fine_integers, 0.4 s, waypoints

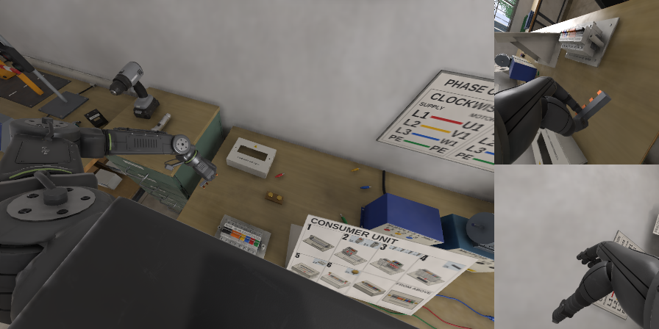R 447 -381 1532, 85 52 8, 53 -84 -15, 81, tips 13 -10 103, 18 89 104, 3 89 105, -11 90 102, -24 88 86. L 385 302 892, 28 3 -96, 30 95 12, 2, tips 13 -27 104, 13 -47 106, 5 -38 53, -9 -35 48, -18 -35 43. Base. Head 22 58. Camera 116 26 1554, 49 20 -85, 38 -93 0
44744,-38064,153191,-18119,-3707,-18748,8060,1254,-1030,10331,1775,8899,10427,331,8949,10526,-1055,8991,10218,-2363,8786,8575,38534,30221,89161,4626,28265,1130,244,1265,-2708,10434,1339,-4669,10575,536,-3755,5334,-869,-3508,4761,-1814,-3499,4338,0,0,0,3855,10107

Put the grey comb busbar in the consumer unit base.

44790,-38062,153174,-18118,-3705,-18748,8060,1253,-1026,10332,1776,8898,10428,330,8947,10526,-1056,8989,10218,-2364,8785,8576,38554,30178,89614,4672,28171,1264,0,1365,-3308,10234,1439,-4069,10375,536,-3755,5434,-866,-3527,4833,-1826,-3437,4395,-15,-17,0,3831,10112
